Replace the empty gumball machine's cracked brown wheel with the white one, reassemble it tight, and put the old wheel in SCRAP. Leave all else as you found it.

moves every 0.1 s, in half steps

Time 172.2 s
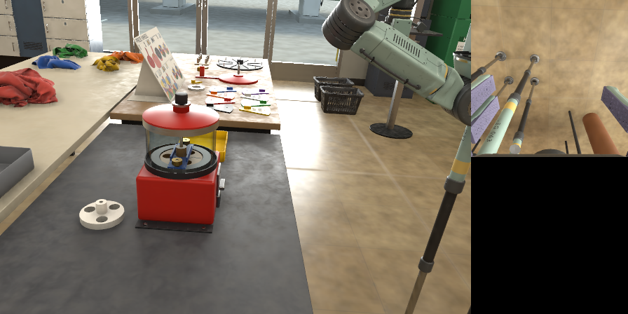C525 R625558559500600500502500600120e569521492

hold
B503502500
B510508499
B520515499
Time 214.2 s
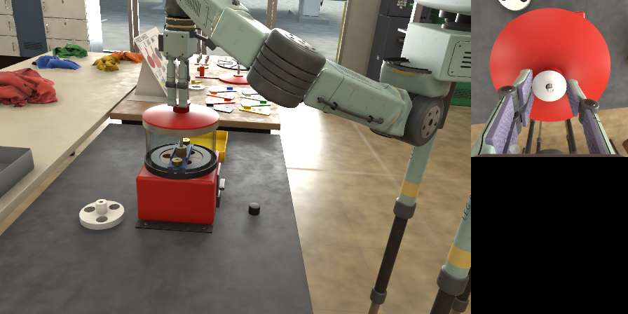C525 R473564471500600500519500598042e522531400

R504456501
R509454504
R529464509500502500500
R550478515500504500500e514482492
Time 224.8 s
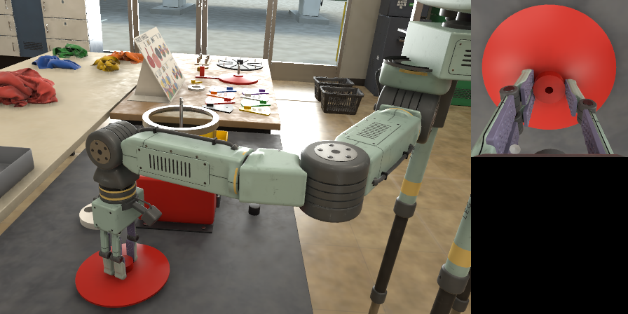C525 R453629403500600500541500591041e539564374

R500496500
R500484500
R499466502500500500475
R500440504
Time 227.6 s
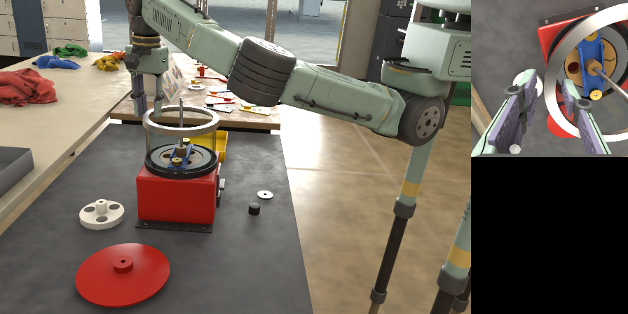C525 R453576477500600500596500473031e513536413

hold
hold
R500500500
hold
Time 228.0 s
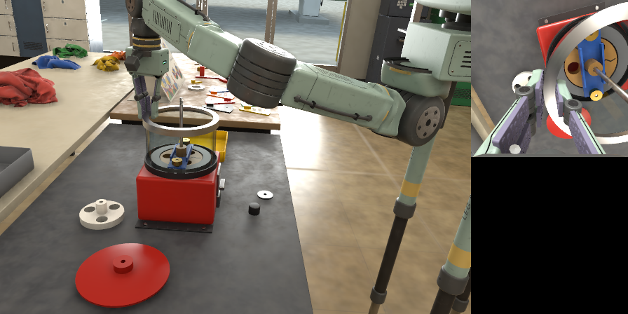C525 R453576477500600500596500473013e513536412

hold
R500486500
R500468500
R503442497
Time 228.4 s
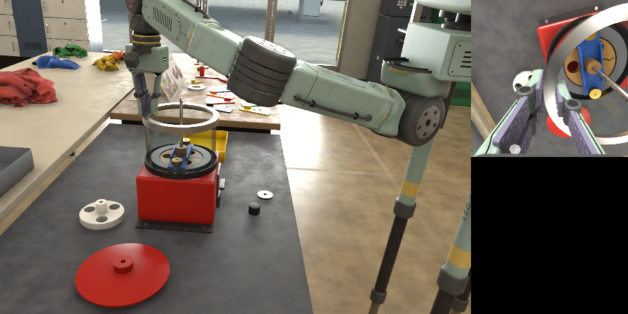C525 R453575477500600500596500473013e513535413

R505428491e511460511
R516426476
R527438459
R540452434
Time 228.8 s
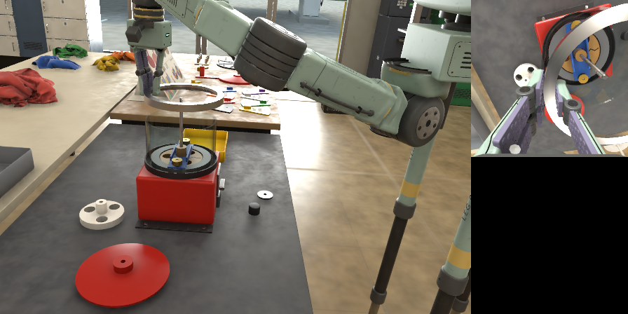C525 R456559472499600500596501473013e517528411

R551468419499498497500e545486427
R557486408499496497500e554494416
R559500409501496498500e557504415
R558522411501496498500e559518413
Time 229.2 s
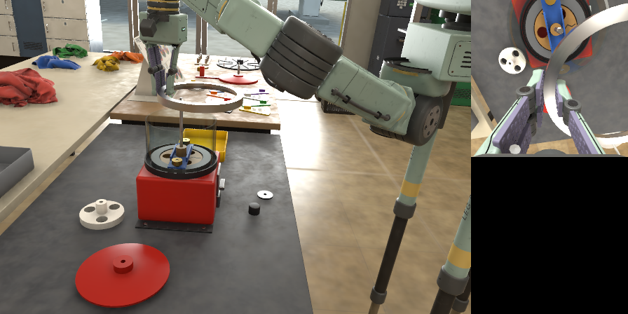C525 R466555456499600500597501474013e528527394

R551538419499496497500e556530423
R548560426499496497500e564522428
R544578429499496497500e571514433
R540592436501496498500e564526439
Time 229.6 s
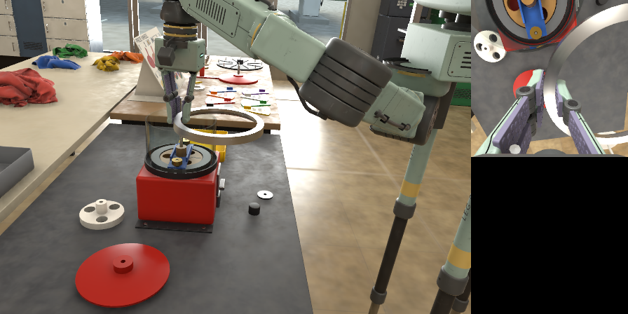C525 R476565440499600500597501477013e541531379

R534602445501496498500e551550445
R528608455501496498500e541558456
R525610463e535556464
R524612464500496500500e536558467
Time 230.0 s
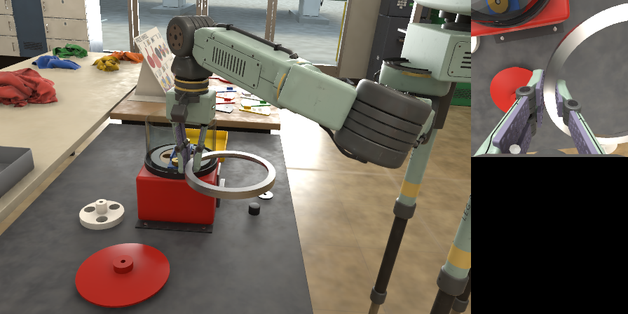C525 R484589428500600500598500480013e551542368

R523612464500496500500e538558469
R520616465500496500500e533558476
R518612470e529556481
R516602476498498499500e520558488
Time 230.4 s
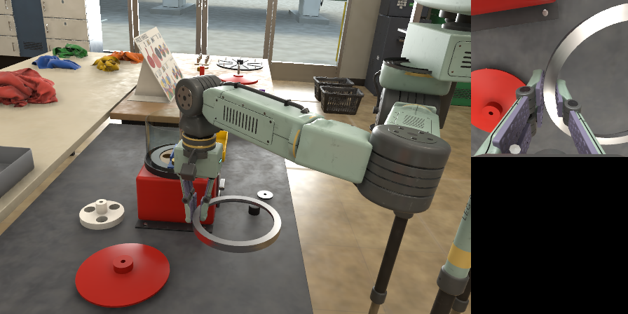C525 R488613421500600500598500482013e558554363

R514590482
R508574490
R502552494
R501536498
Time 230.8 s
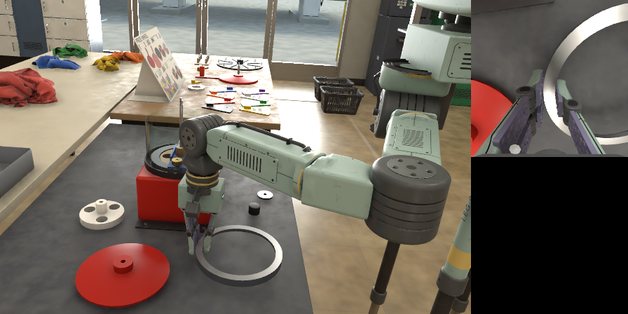C525 R490629418500600500599500483013e560564362

R500528500
R500520500
R500512500
R500506500
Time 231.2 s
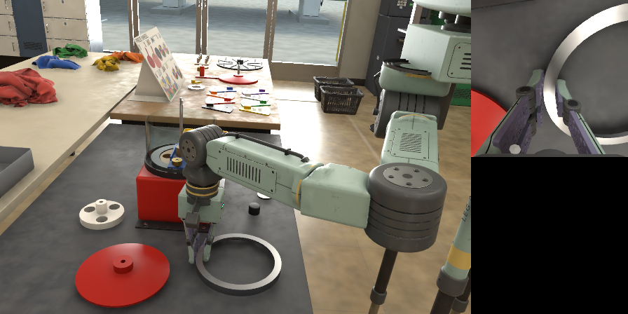C525 R490634418500600500599500483013e560566362

hold
hold
R500502500500500500519
R500500500
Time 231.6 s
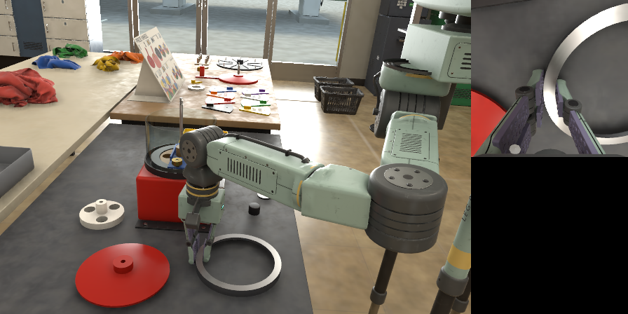C525 R490634418500600500599500483014e560567362

hold
R500496500
R500484500
R500466500500500500494
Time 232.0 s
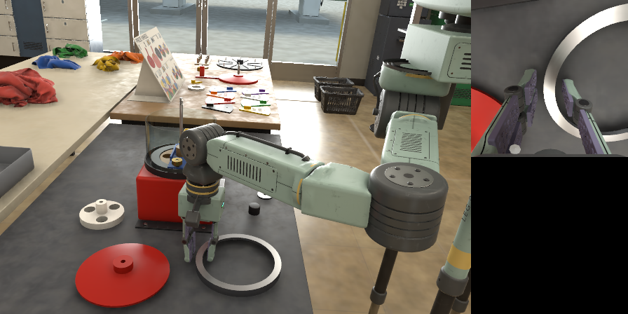C525 R490632418500600500599500483032e560566362

R499438502
R499416504
R494394510
R489384517501502498500e479438511
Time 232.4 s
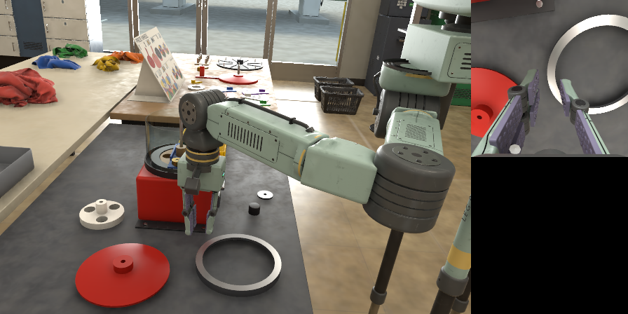C525 R489613420499600500599501483026e560559362

R481382527e470434516
R477382536500504500500e460436525
R473390543500504500500e453442533
R468394550501504498500e446442541
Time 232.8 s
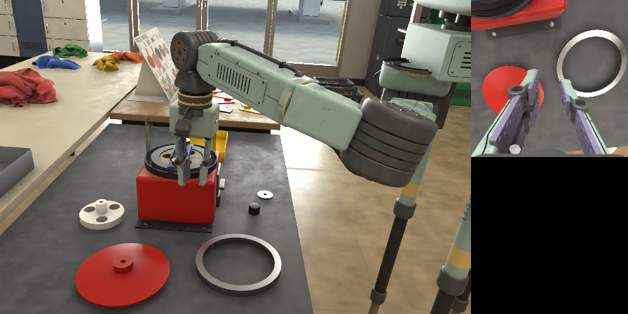C525 R484589427499600500598500480026e552546367

R461400562501506498500e437444551
R456410571500506500500e431446561
R450428579e431454568
R442442589500504500500e425462578
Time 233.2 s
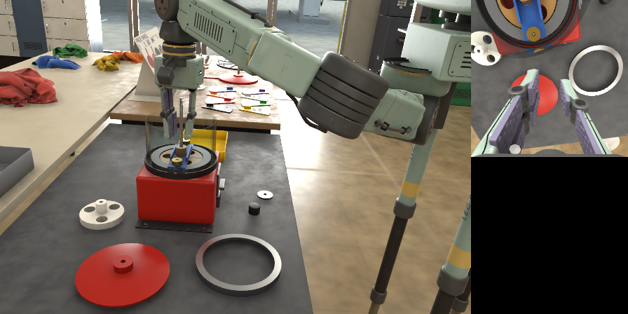C525 R475572442500600500597500477026e539535379

R438462598500506500500e424472586
R435478601e426482592
R435492601499504502500e432490594
R435498601e437496598
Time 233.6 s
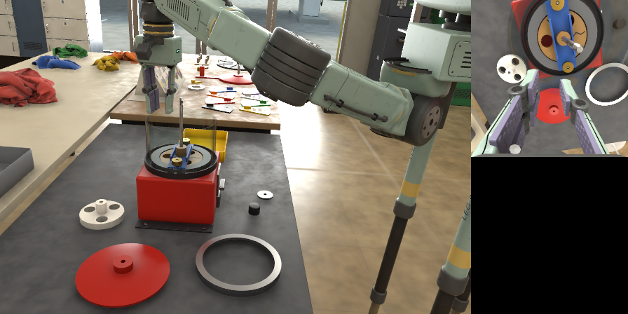C525 R462567464501600500596499474026e523530398

R445506586e453500583
R455512566
R472522540
R486534520
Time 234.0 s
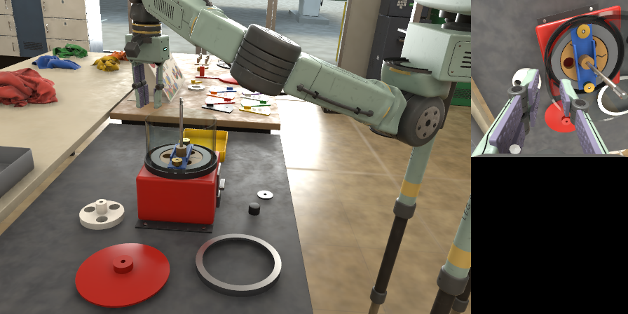C525 R454570476501600500596499473026e515531413

R493544506
R497546501
R498540499
R501532498e502510490
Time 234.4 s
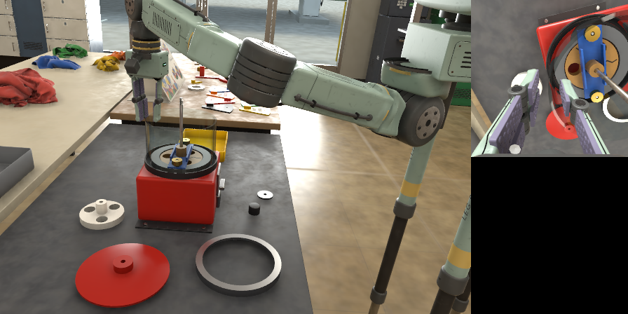C525 R453579477500600500596500473026e513536412

R501522498
R500514500500502500474
R499510502
hold
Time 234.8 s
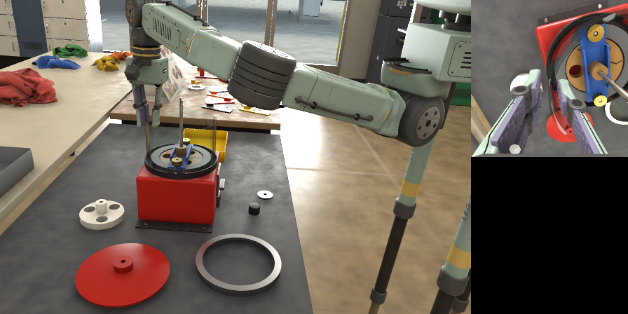C525 R453582477500600500596500473017e514537412

hold
hold
hold
R500488500
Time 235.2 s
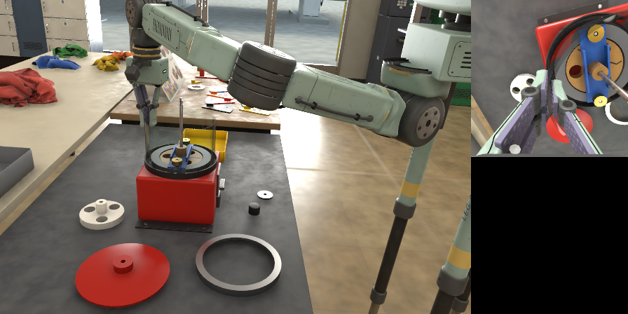C525 R453582477500600500596500473004e513537412

R500472500
R500446500
R503426499e507460516
R502408501
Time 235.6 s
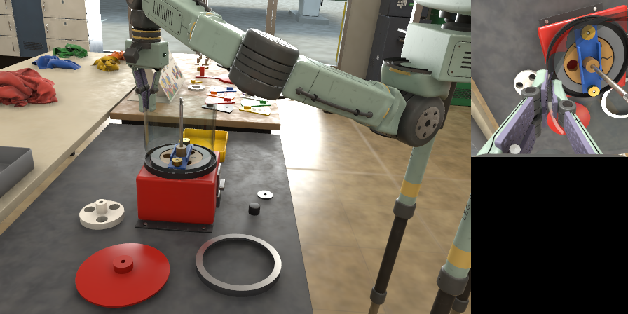C525 R453570477500600500596500473003e514532413

R500402500
R500400500
R501400496e510452534
R504402491e513452533
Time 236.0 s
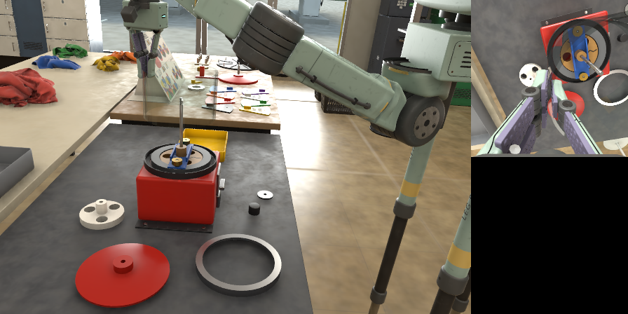C525 R453549476500600500596500473003e516523420

R504410484e513458528
R504424474e515466517
R506442464e518468503
R507462449e522476483
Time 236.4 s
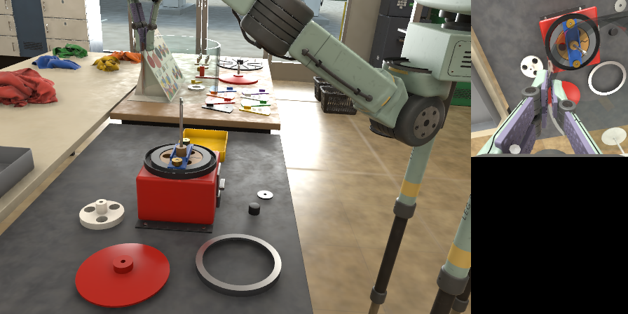C525 R454535470499600500596501473003e519515423

R509480439e524484466
R510502429e523498447
R511518421e523508436
R512534414501498498500e524518426
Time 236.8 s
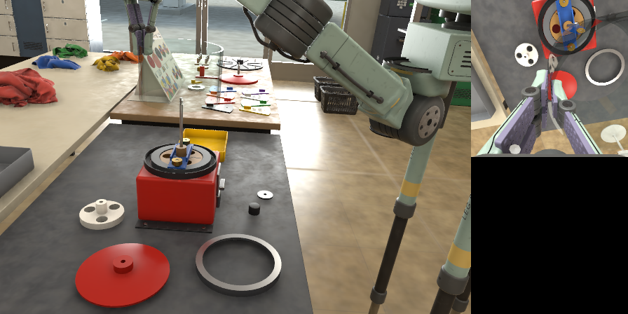C525 R456535457499600500596501473003e524514412

R511544416501496498500e526524428
R513550415499494497500e529526430
R513550417499490497500e529526436
R513552415499486497500e532526439
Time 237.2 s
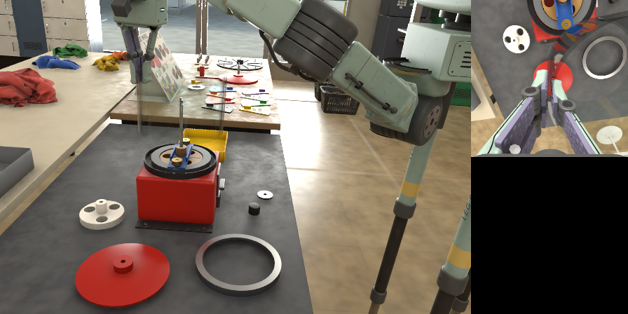C525 R459547437499600500598501478003e530519396

R511550416499484497500e532526444
R511550416500482496500e533526448
R512550419500480496500e533524453
R512552419499478497500e534526455
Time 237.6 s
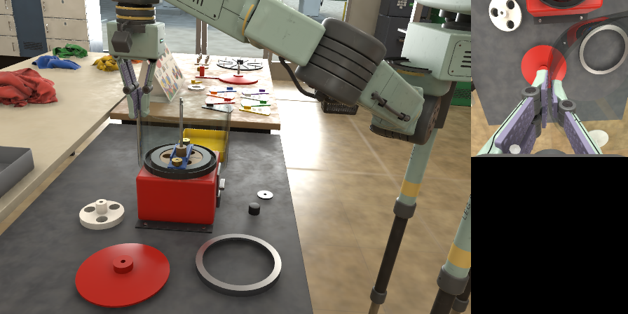C525 R461557422500600500599500490003e537525385

R513550417499478497500e536526458
R513550417501478498500e534524462
R513550415501476498500
R513550417499476497500
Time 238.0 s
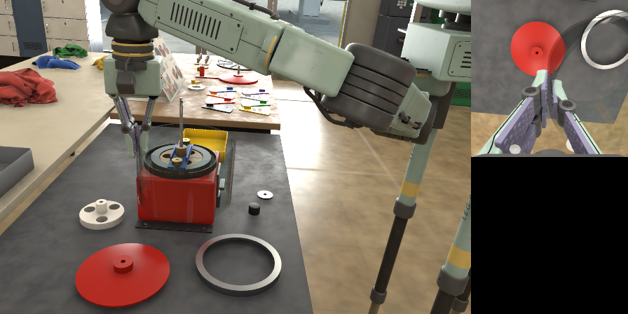C525 R463568404500600500600500506003e545531375

R512550419499478497500
R512550419499478497500e532524474
R513552415501478498500e531522475
R513550417501478498500e528522478
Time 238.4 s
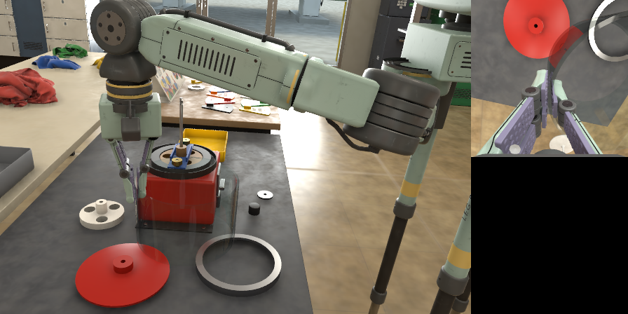C525 R466580385501600500597499524003e552536369

R513552417501478498500e521528480
R512552419499478497500e519526484
R511552421499480497500e516526487
R511556423501482498500e513526488
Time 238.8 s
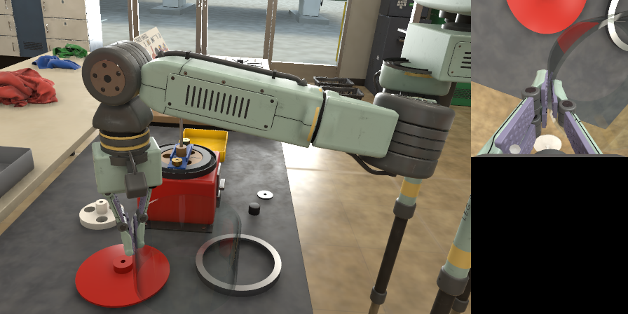C525 R468591368501600500592499539003e556542365

R511560427501486498500
R511566433500490500500
R508566447500494500500
R504560467501496498500
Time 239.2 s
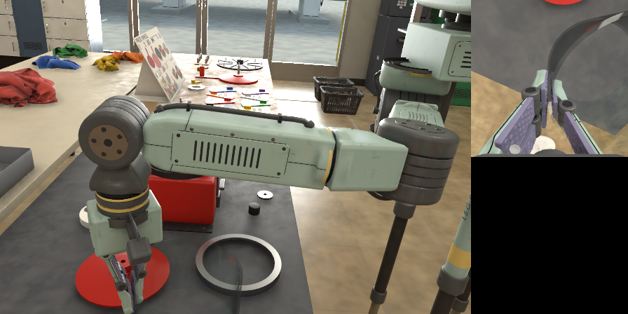C525 R469604356501600501590499545003e559550363

R504550484e501522498
R501538496e503516499
R503528499e498510499
R500518500
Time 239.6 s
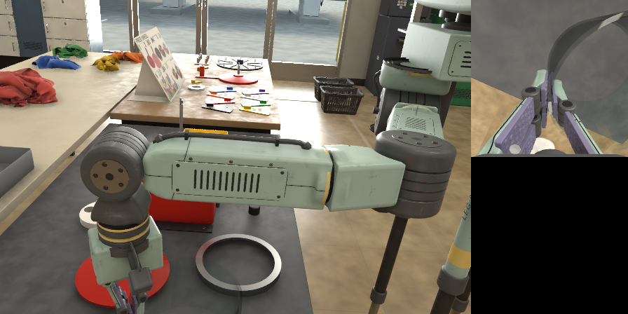C525 R470613354501600501589499545003e559554362

R500512500
R499506502
hold
hold
hold
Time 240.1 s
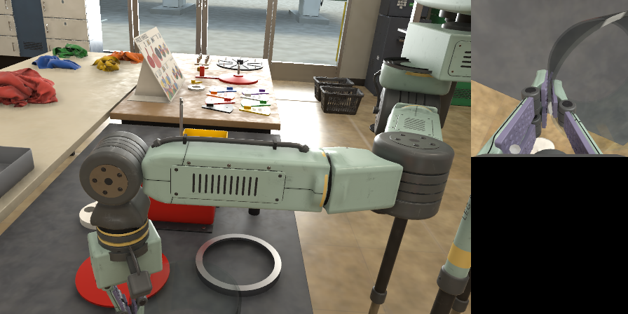C525 R470614354502600500589498545003e559555363

R500500500500500500520
hold
hold
R500498500
